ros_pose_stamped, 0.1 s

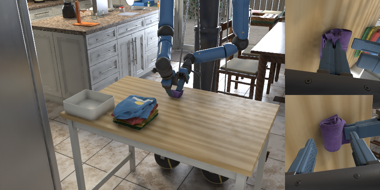R 457 -16 842, -56 2 -83, -83 3 56, 63. L 389 -5 812, 79 1 -62, 62 1 79, 4. Base. Camera 1888 572 1505, -80 -44 -41, -47 88 -3
right_pose: {position: {x: 0.4567, y: -0.0163, z: 0.8417}, orientation: {x: 0.663, y: -0.689, z: -0.209, w: 0.203}}
right_gripper: {position: 0.0628}
left_pose: {position: {x: 0.3892, y: -0.0052, z: 0.8118}, orientation: {x: 0.629, y: 0.642, z: 0.311, w: 0.308}}
left_gripper: {position: 0.0036}
base: {forward: 0.0000, left: 0.0000, turn_left: 0.000}

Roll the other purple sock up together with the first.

right_pose: {position: {x: 0.4519, y: -0.0122, z: 0.8348}, orientation: {x: 0.661, y: -0.686, z: -0.219, w: 0.212}}
right_gripper: {position: 0.0658}
left_pose: {position: {x: 0.3889, y: -0.0054, z: 0.8122}, orientation: {x: 0.629, y: 0.642, z: 0.312, w: 0.309}}
left_gripper: {position: 0.0011}
